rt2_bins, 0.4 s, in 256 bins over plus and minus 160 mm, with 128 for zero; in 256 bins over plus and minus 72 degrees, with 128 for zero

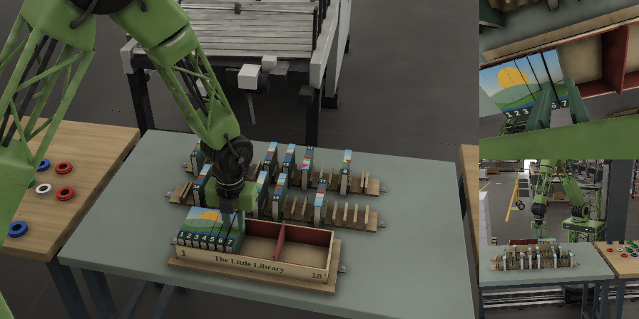R 683 -73 81, 1 -1 -100, 59 -81 1, 24. Base. Camera 199 -758 933, 48 64 -61, 77 -63 -6

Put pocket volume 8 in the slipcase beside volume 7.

0 130 128 139 128 128 128 151 128 128 128
